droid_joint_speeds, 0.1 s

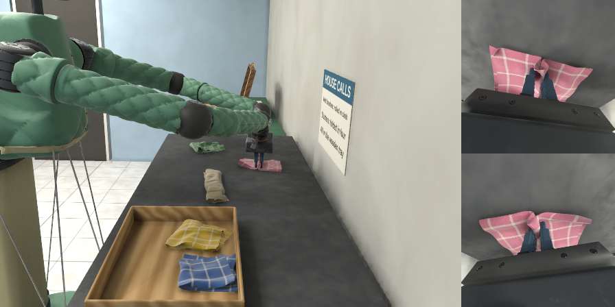R joints 76 5 -94 69 83 -67 -20, 844 234 866, 2 24 -97, -100 9 0, 9. L joints 67 49 -80 85 88 -74 -62, 850 316 866, -2 -24 -97, 100 -10 0, 13. Torso joints 757. Base. Camera 720 -1458 1431, 0 96 -29, 100 0 2

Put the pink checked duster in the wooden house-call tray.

[0.00, 0.00, 0.00, 0.00, 0.00, 0.00, 0.00, 0.96, 0.00, 0.00, 0.00, 0.00, 0.00, 0.00, 0.00, 0.94, 0.000, 0.000, 0.000, 0.00]
